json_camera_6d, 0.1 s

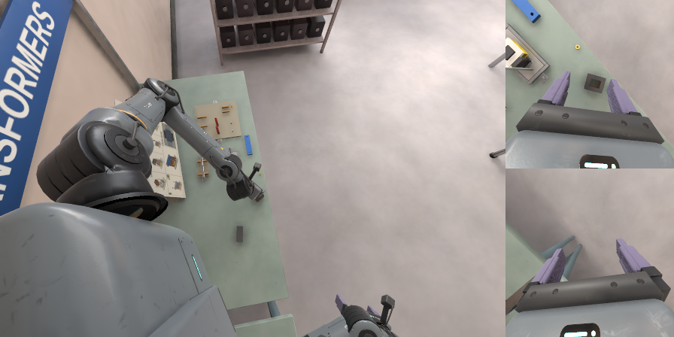R 341 462 658, 9 16 98, 94 30 -13, 94. L 10 77 849, 26 5 96, 74 63 -24, 70. Base. Head 62 69. Camera 923, 0 -36 -93
{"right": {"position": [0.341, 0.462, 0.658], "rotation": [0.315, -0.941, 0.122, 0.945, 0.299, -0.133], "gripper": 0.094}, "left": {"position": [0.010, 0.077, 0.849], "rotation": [0.622, -0.772, -0.130, 0.737, 0.634, -0.236], "gripper": 0.070}, "base": [0.000, 0.000, 0.000], "head": [1.084, 1.199]}

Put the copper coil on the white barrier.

{"right": {"position": [0.341, 0.462, 0.658], "rotation": [0.315, -0.941, 0.122, 0.945, 0.299, -0.132], "gripper": 0.094}, "left": {"position": [0.022, 0.100, 0.869], "rotation": [0.674, -0.721, -0.159, 0.674, 0.689, -0.268], "gripper": 0.070}, "base": [0.000, 0.000, 0.000], "head": [1.082, 1.199]}
